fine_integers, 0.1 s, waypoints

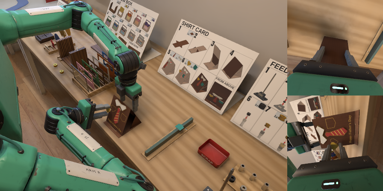R 407 55 85, 89 25 -39, -37 -12 -92, 26. L 504 42 91, 0 1 -100, 27 -96 -1, 70. Base. Camera 266 -572 751, 33 65 -68, 90 -44 1
40661,5530,8465,-16634,12424,-8365,2606,50367,4197,9088,-31050,-4310,52,6954,0,0,0

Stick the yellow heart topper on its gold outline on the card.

42319,5808,7811,-16769,12485,-8273,2485,50399,4133,9071,-31018,-4508,48,6954,-1,5,7
